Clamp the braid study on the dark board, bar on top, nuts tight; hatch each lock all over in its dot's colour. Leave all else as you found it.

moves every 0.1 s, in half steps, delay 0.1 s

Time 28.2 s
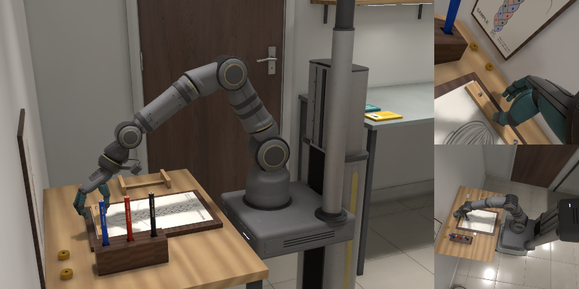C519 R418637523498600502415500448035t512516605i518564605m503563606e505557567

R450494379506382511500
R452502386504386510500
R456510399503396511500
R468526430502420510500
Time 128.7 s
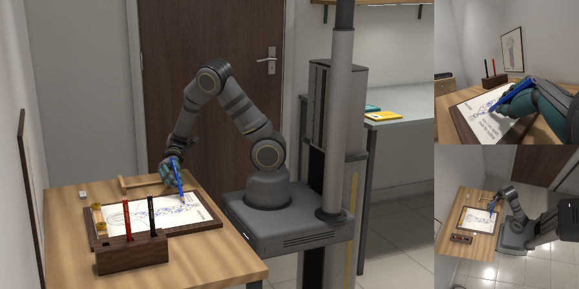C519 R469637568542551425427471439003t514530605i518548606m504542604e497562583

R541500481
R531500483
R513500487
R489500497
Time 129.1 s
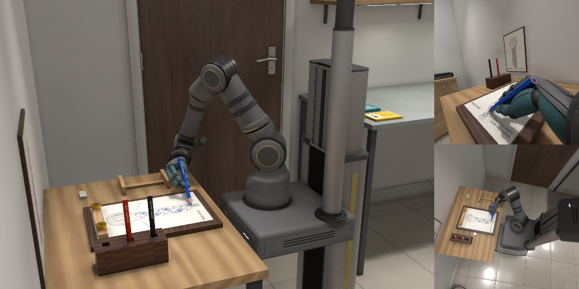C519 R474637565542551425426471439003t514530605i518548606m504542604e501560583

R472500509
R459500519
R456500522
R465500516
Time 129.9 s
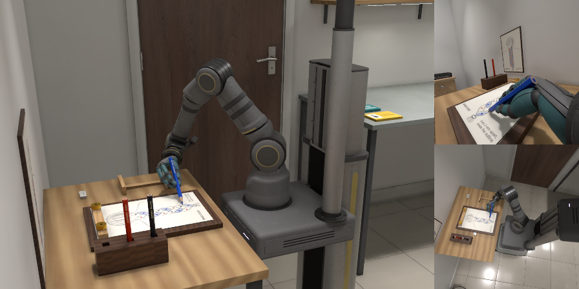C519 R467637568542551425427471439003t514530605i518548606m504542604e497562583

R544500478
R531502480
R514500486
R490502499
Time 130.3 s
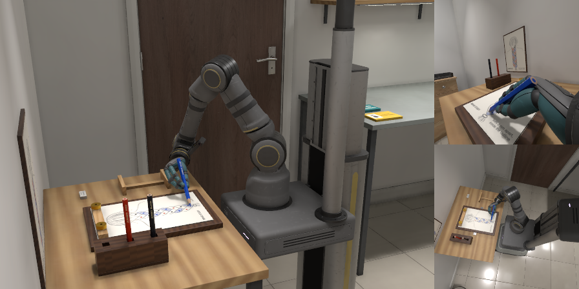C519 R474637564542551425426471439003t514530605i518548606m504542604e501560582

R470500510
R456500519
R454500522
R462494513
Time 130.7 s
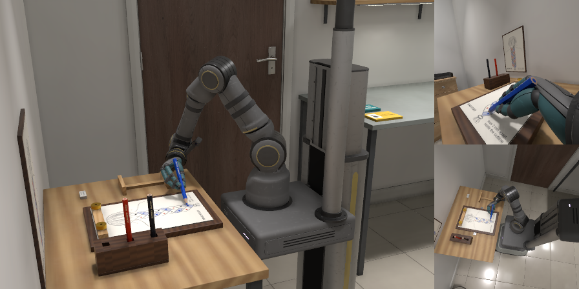C519 R470637566542551425427471439003t514530605i518548606m504542604e499561583

R475490503
R481484490
R481484482
R483492483
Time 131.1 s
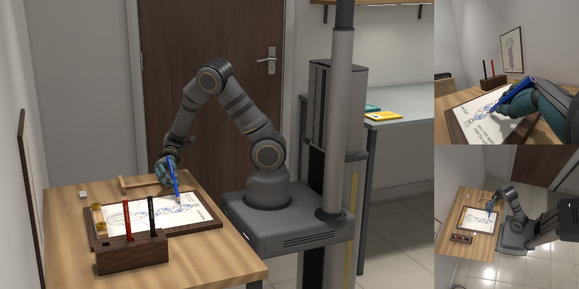C519 R465636566542551425427471439003t514530605i518548606m504542604e498562583

R486502486
R491508494
R496506496
hold
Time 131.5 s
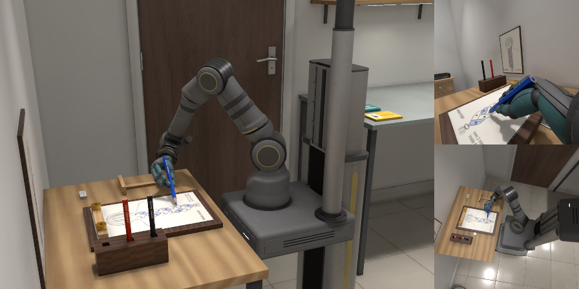C519 R463636564542551425427471439003t513530605i518548606m504542604e498562582

hold
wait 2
R500476497507504501500
R498454487514508503500
R485430458525514503500
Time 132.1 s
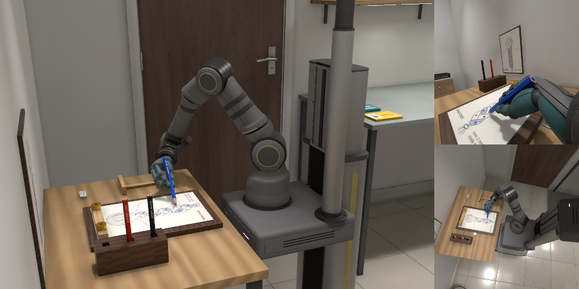C519 R463636564542552425426471439003t513530605i518548606m504542604e498562582

R471422424533518504500
R452430392538522504500
R439442373540522505500
R432456364538524507500
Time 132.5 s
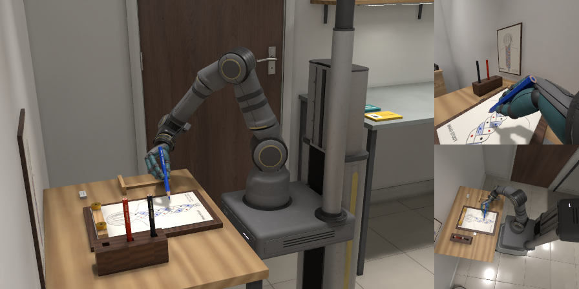C519 R460625555535564432422480441003t513530605i518548606m504542604e515553577

R426462358537524505500
R426466355537524505500
R426466352537522505500
R425468351538522507500
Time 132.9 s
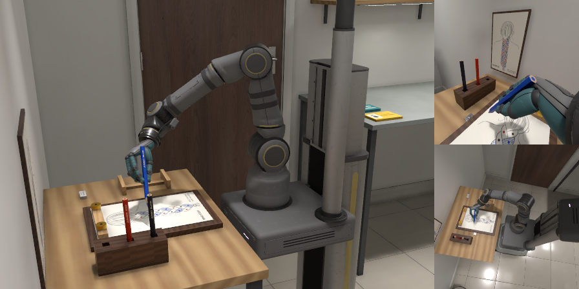C519 R448619533526578443415490448003t513530605i518548606m504542604e526550574

R423470350537522508500
R427472348537522508500
R439476348534522508500
R464486353530520507500
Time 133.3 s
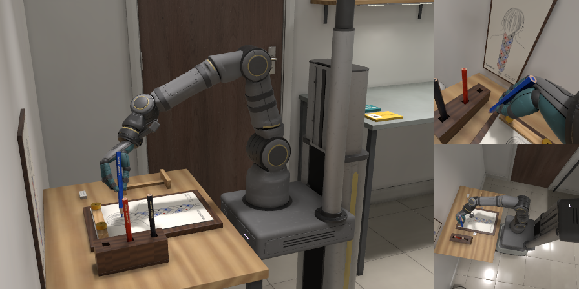C519 R437615511518589459410498456003t513530605i518548606m504542604e521551568

R488498366527518507500
R504516398520512505500
R508530435513508504500
R505528469
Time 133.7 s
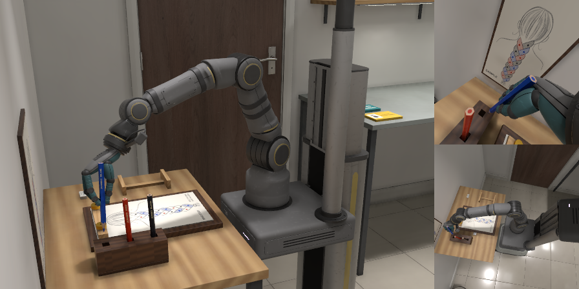C519 R433613492513595471407501464003t513530605i518548606m504542604e515555557

hold
hold
hold
hold
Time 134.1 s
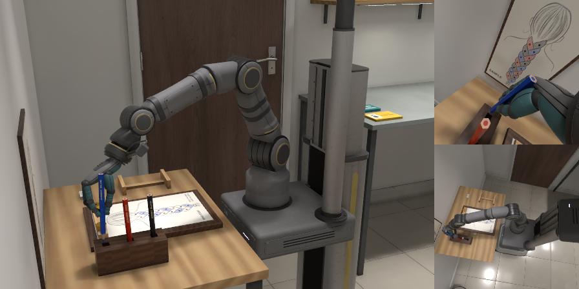C519 R433617486510596474406501467003t513530605i518548606m504542604e514556554

hold
R503504508
R503512514501500499500
R503528511506500497500
R500544503510500496500
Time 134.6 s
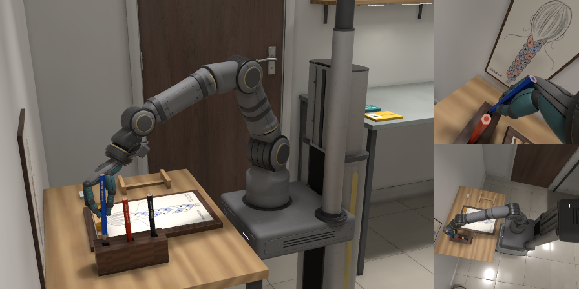C519 R434618487511596474406502467003t513530605i518548606m504542604e515556555

R497560494516500496500
R496566490517500494500t502507498i499493498
R494558492514500497500t501502499i500498499
R496546496t500499500i500501500m500501500
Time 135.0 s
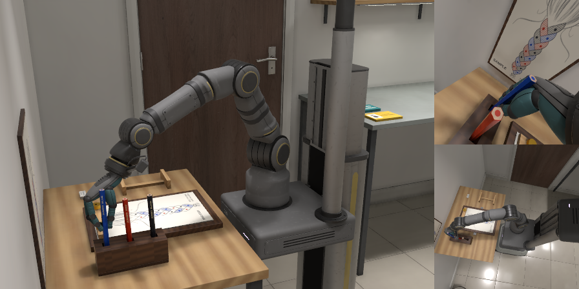C519 R434627486513597482406507467003t513530605i518548606m504542604e512558551

R499528499t500499500i500501500m500502500
Rt500498500i500502500m500503500
Rt500497500i500502500m500503500
Rt500495500i500505500m500507501
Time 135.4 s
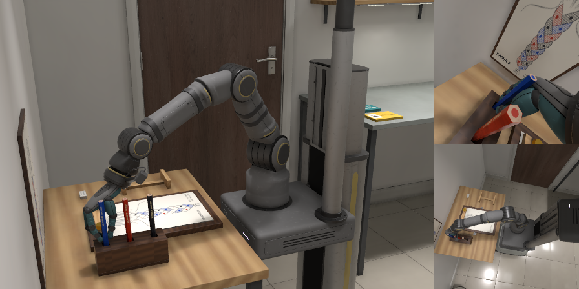C519 R434632486513598484406508467007t513528605i519550606m504544604e511560549

Rt500495500i500506500m500510501
Ri499504499
hold
Rt500500499m500502500
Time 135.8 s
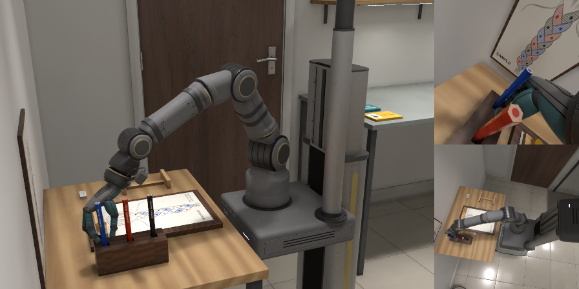C519 R434632486513598484406508467019t513523605i518555606m504554605e511560549

Ri500499500
R496498510t500496500i500504500m500505500
R492496520
R488494544
R487492565499500499500
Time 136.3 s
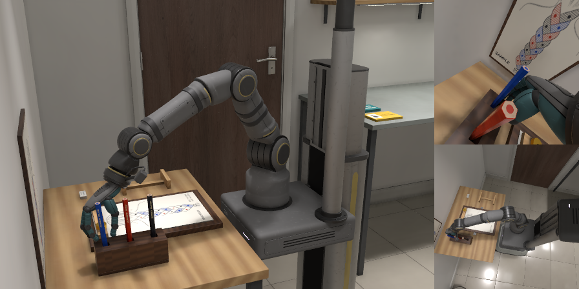C519 R433632487513598484406508467026t513520605i518559605m504559605e511559549

R507492576494502497500
R538492570490502496500
R563496539489500494500
R572500503489500494500
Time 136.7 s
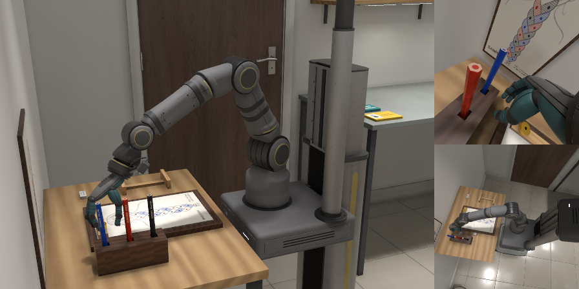C519 R435631498514597481406508468028t513519605i518560605m504560605e513556556

R560504470
R545506451t500503500i500499500m500499500
R528506452t500507500i500495500m500495500
R516504457
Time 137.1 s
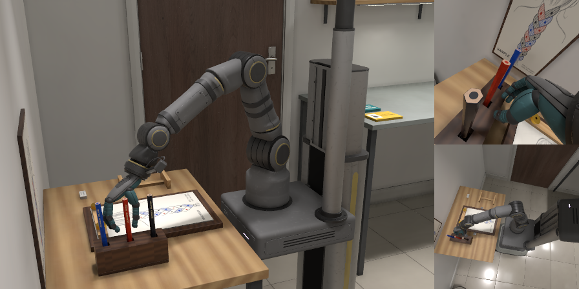C519 R445631494516596477406508467026t513520605i518559605m504559605e518553559

R510502473t500506500i500495500m500495500
R504502484t500505500i500495500m500495500
Rt500505500i500495500m500495500
Rt499506500i500495500m500495500
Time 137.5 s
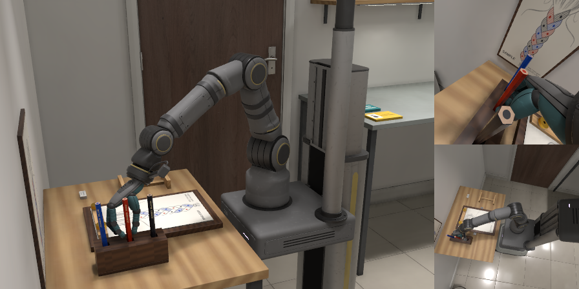C519 R446632489516596477406508467014t513527605i518553605m504553605e518554557

Rt500504500i500495500m500495500
Rt500500499i500499500m500495500
Rm500495500
Ri500500499m500495500
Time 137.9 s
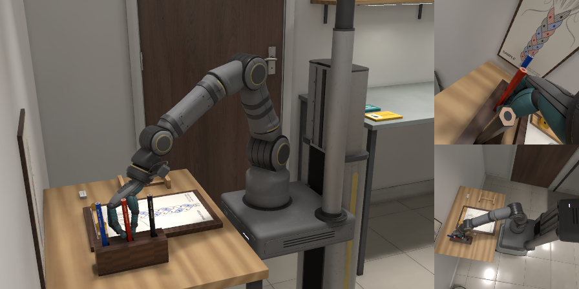C519 R446632489516596477406508467007t513529605i518550606m504547605e518554556

Rt500505499i500496499m500500499
Rt500508499i500494499m500501499
Rt500506499i500495499
Rt501505499
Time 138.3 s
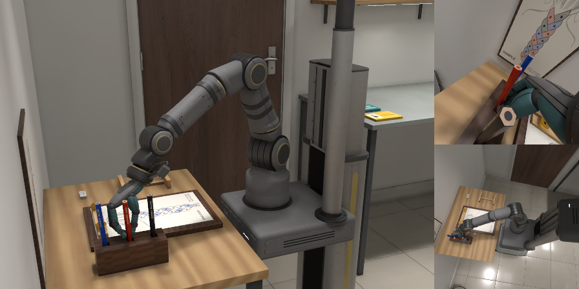C519 R446632489516596477406508467004t512531605i518550606m504545604e518554556

hold
hold
R503484500499500501500t502504499
R503466500499500504500
R506440500499500507500
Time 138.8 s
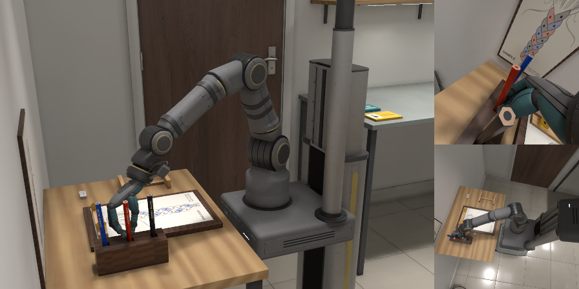C519 R446632489516596477406508467003t512531605i518549606m504545604e518554556

R506422500497500509500
R504410507496500510500
R502412521493498510500t500502499
R491434564486492506500t500502499i500499500
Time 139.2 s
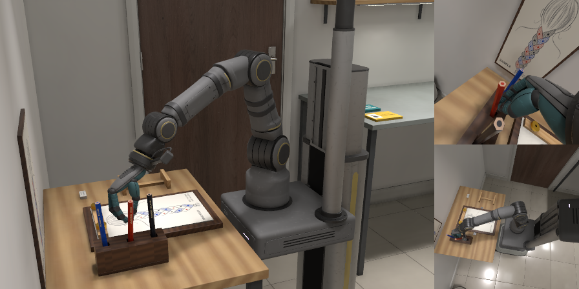C519 R447621489512596476406504467000t513535604i518546605m504545604e522552560

R480462609476486499500t499502501i500497501m500497501
R479492642466480495500
R485510656456474493500t500501501m500499500
R493522658448470494500t501505498i499495498m500498499
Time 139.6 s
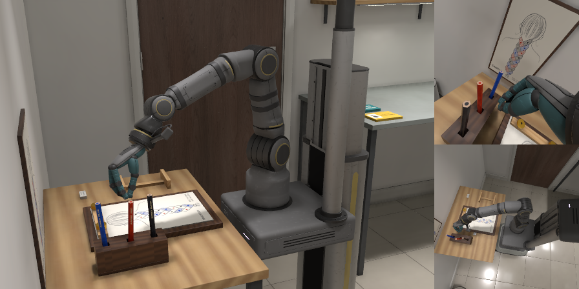C519 R445613502513593467408499462000t512535605i518545606m504544606e527550569

R495524654445470494500t501508497i499493497m500497498
R496516610458478498500t501505498i500495498m500497499
R495508562i500496499m500498500
R499502521490494502500t501504499
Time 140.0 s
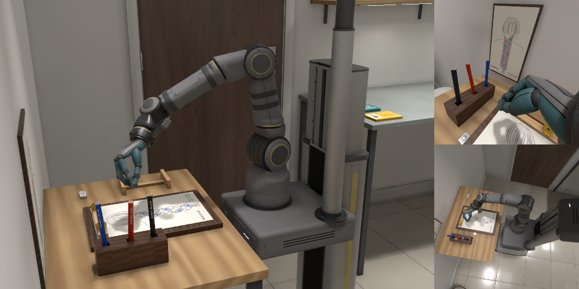C519 R445617525524580446414491449000t512536604i518543605m504542605e526550572

hold
hold
Rt501504499
hold
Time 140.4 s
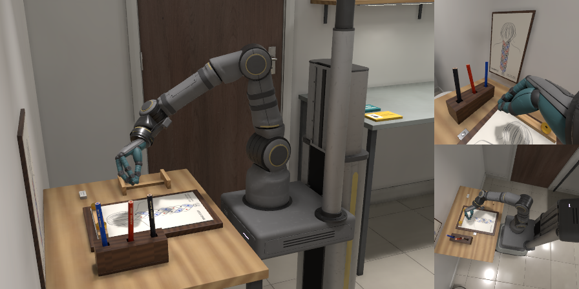C519 R445617528525578443416488448000t512535605i518543606m504542605e524550572

hold
Rt500503499i500498499
hold
Rt500504498i500497499
hold
Rt501505499i499496499
R499500499t501505499
R498506484507504501500t501501500i499500500m500503500
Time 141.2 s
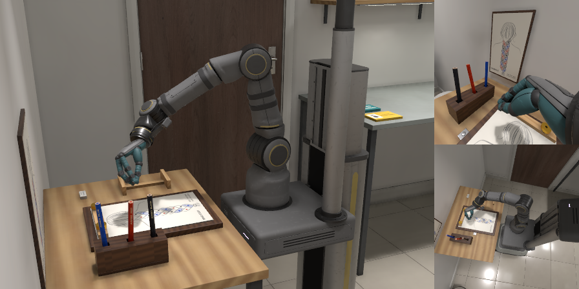C519 R445617528525578443416488448000t512535605i518543606m504542605e524550572

R498516465518510504500t501492500i500511501m500510500
R496532432535518507500t500485500i501515500m500513500
R496546404550524512500t500485500i500515500m500513500
R496550393554526513500i500510498m500510500
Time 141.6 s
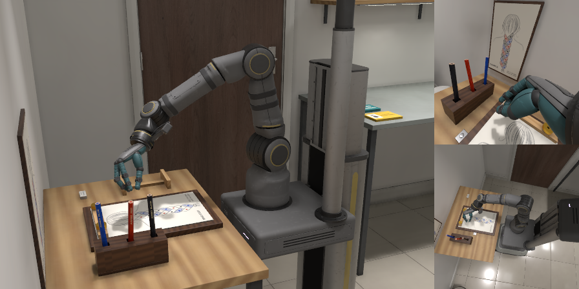C519 R445619523522583448414491450008t513529605i518550607m504550605e526550572

R496546395553526515500
R497538402544522515500
R499528415534518514500
R502522432526514511500
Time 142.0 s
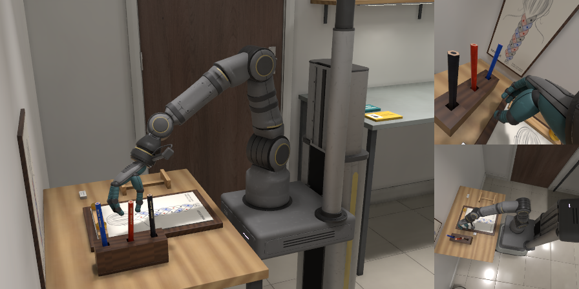C519 R444629506509596475407499462028t512519605i518560605m504560605e525551567

R502512460517510508500
R501506482
hold
hold
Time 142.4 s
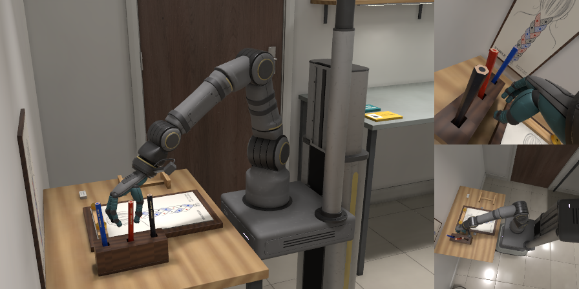C519 R444631499504599484406498467028t512519605i518560605m504560605e523552561

hold
R500500500t500502500i500499500
R505502486t500504500i500498500m500499500
R511504469t501508498i500495499m500498499
R518506450t500500499i500499500m500498500
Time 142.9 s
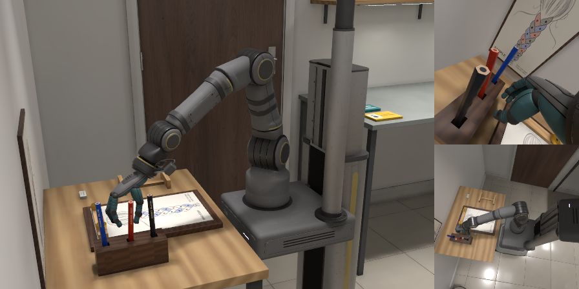C519 R445631499504599484406498467026t513521605i518559605m504560605e523552560

R519506440499502499500t500502500i500498500m500498500e502510463
R518506445t500501501i500496501m500496501
R514504457i500495500m500495500
R508502474500500500500t500504500i500494500m500495500
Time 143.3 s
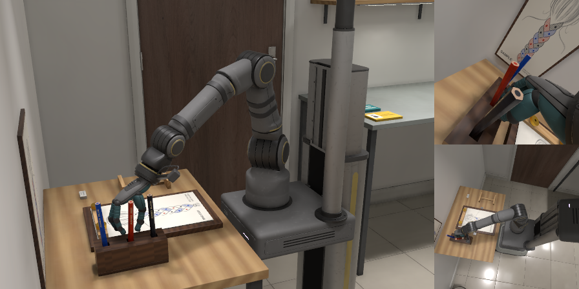C519 R448632491504599484405499468020t513524604i518556606m504557605e523553556

Rt500505500i500494500m500495500
Ri500494500m500495500
Rt500504500i500494500m500495500
R499500501t500504500i500493500m500495500
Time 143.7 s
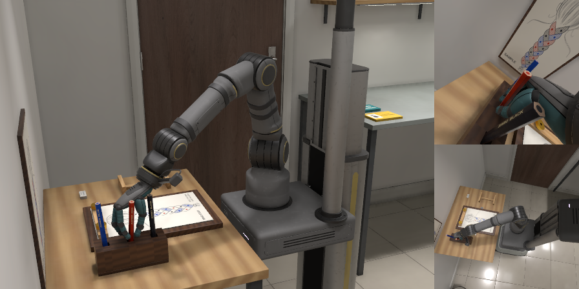C519 R449632487504599484405499468008t513529605i518549606m504550605e524554554

Rt500502499i500497499m500499499
Rt500506498i499496498m500499499
Rt500509497i499495497m500498498
Rt500508497i499496498
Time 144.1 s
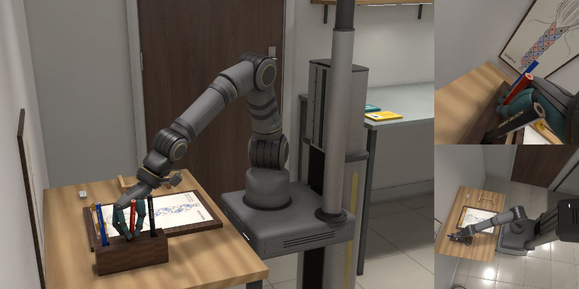C519 R449632487504599484405499468005t513530605i518545606m504549605e524554553

Rt500505498i500497499m500497499
Ri500498500
hold
hold
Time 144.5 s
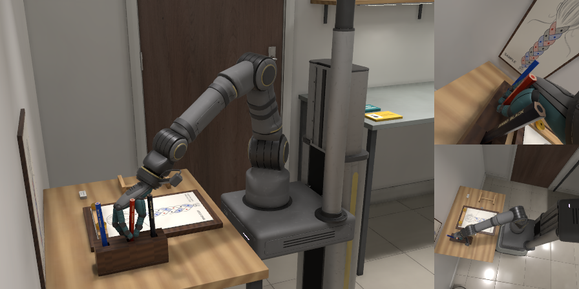C519 R449632487504599484405499468003t513531604i518544605m503549605e524554553

R499484501499500499500
R497466503496500499500
R497440506493500496500
R494422509489500494500
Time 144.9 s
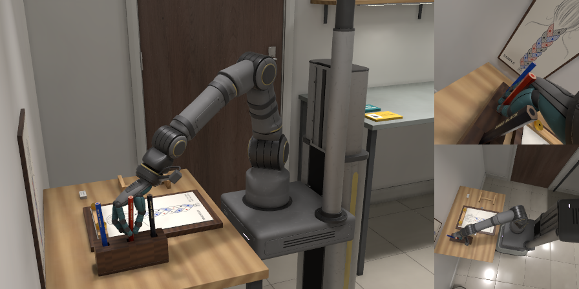C519 R449630487505598483405499468003t513531604i518544605m503549605e524553554

R492410517487498493500
R486410531484498493500
R481432571477492492500
R475460612472486492500
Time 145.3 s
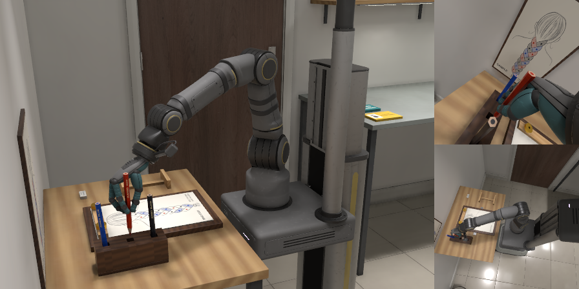C519 R447616490508597476406500467003t513531604i518544605m503549605e525552561

R478492646462478491500
R486510660455472492500t500506499i499497499m500496499
R494524664446468492500t500507498i499497498m500496498
R496528664439466494500
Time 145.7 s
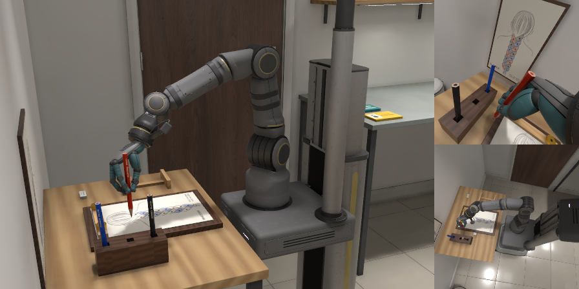C519 R445615511518589459410498457003t513531604i518544605m503548605e528550571

R495532663438466495500i500496498
R494536661438466495500t500507498
R493550644441468495500m501496499
R493566622446470495500e324582474
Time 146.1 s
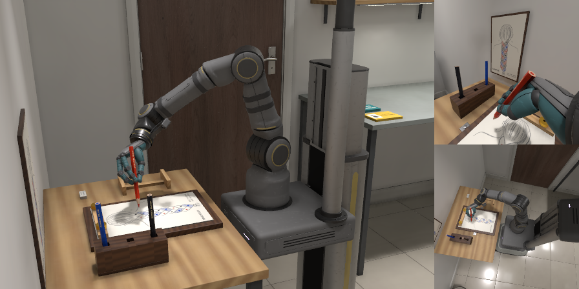C519 R445619536530571437419484444002t513531604i518543605m503548605e519552570

R493576585456476493500
R494574550469482495500
R496554521480488497500
R499530507490494499500
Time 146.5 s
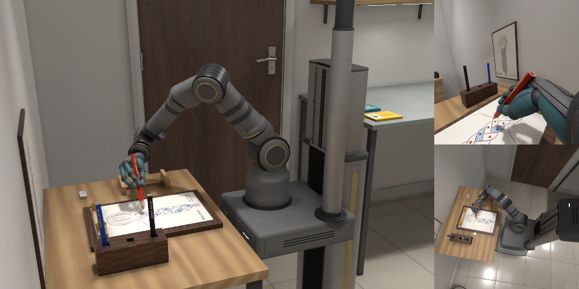C519 R444630549541554426426473439002t513531604i518543605m504549605e495564567

Ri499498500m500495498
hold
R500500500
hold
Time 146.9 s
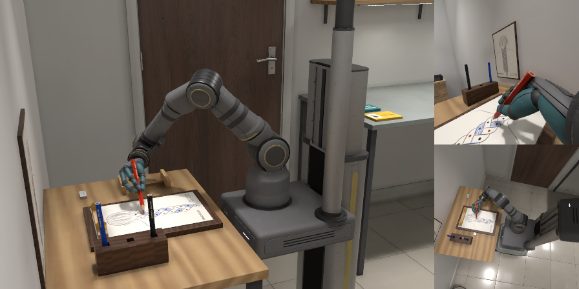C519 R444632550542552425427471439002t513531604i517544605m503548605e490568567

R500502500
R503504500
R504508501
R506508503
R504508504
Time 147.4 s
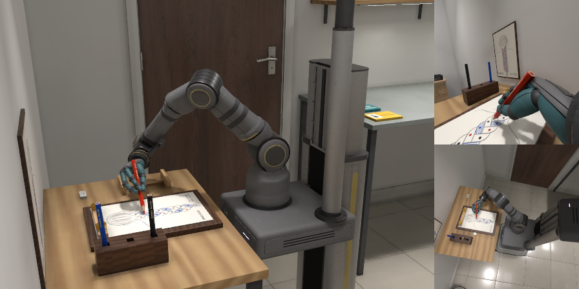C519 R444633550542552426427471438002t513531604i517544605m503548605e490568567

R504508507
R503506508
R503506506
hold
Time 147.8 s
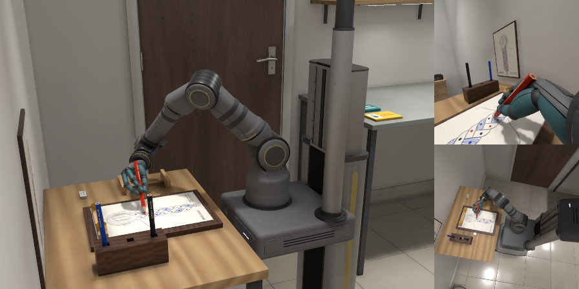C519 R445634551542552425427471439002t513531604i517544605m503548605e490568567

Rt499505498i500499499m500496498
Rt499506498i500498499
Rt499507498
Rt499508498m501495498
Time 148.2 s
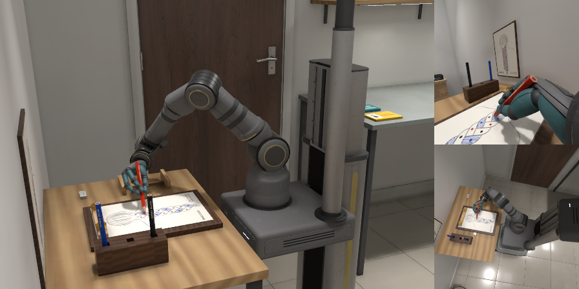C519 R445634551542552425427471439002t513531604i517543605m503548605e489568568

R500502500
hold
R494504489e503498508
R487504473e503496506
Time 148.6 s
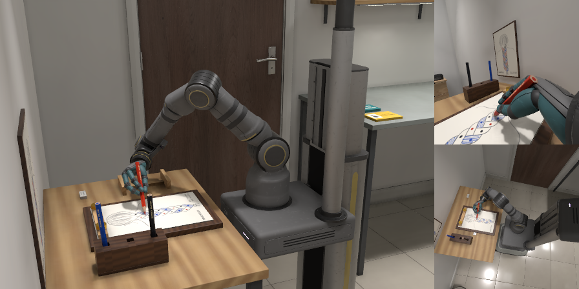C519 R445634551542552425427471439002t513531604i517543605m504548605e489568568

R481502468
R483502472
R491502492
R503502511
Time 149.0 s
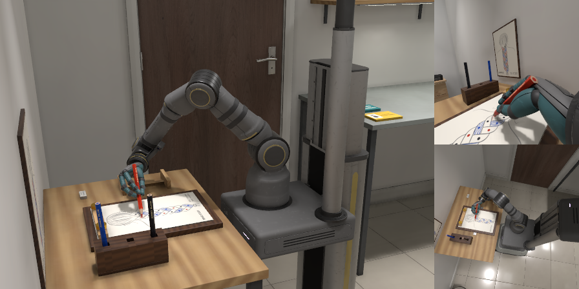C519 R443635547542551425427471438002t513531604i518544605m504549605e489568568

R512500525
R516500532
R512500528
R503500520
